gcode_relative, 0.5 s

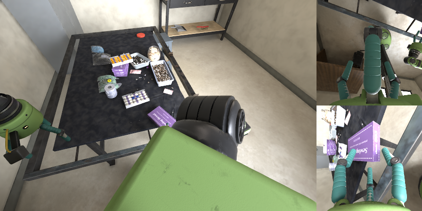R 215 -378 37, 40 -75 -53, -89 -17 -42, 70. L 454 -31 335, 0 0 -100, 0 -100 0, 102. Camera 89 -65 709, 31 -53 -79, -86 -51 0

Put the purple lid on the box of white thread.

T1 G91 G1 X4.6 Y-9.5 Z-14.5 A0.0 B0.0 C0.0 S65.9
